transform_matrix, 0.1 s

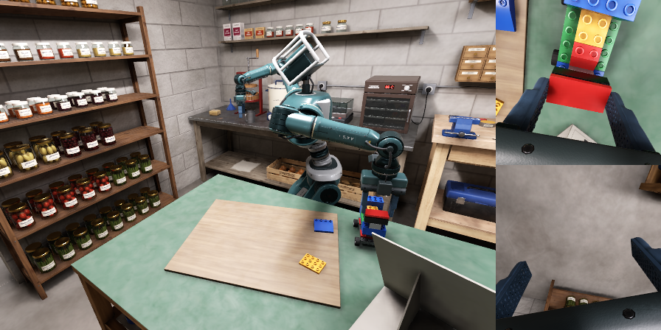R 396 -309 218, 0 0 -100, 0 100 0, 110. L -143 622 140, 0 0 -100, -98 18 0, 63. Base. Camera 136 1304 597, 13 -90 -41, -99 -13 -5
right matrix: -1.000 0.000 0.000 0.396 0.000 1.000 0.000 -0.309 0.000 0.000 -1.000 0.218; gripper: 0.110
left matrix: -0.185 -0.983 0.004 -0.143 -0.983 0.185 0.001 0.622 -0.001 -0.003 -1.000 0.140; gripper: 0.063
base: 0.000 0.000 0.000

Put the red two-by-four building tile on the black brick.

right matrix: -1.000 0.000 0.000 0.396 0.000 1.000 0.000 -0.308 0.000 0.000 -1.000 0.218
left matrix: -0.183 -0.983 0.006 -0.143 -0.983 0.183 -0.001 0.622 -0.001 -0.006 -1.000 0.139; gripper: 0.053
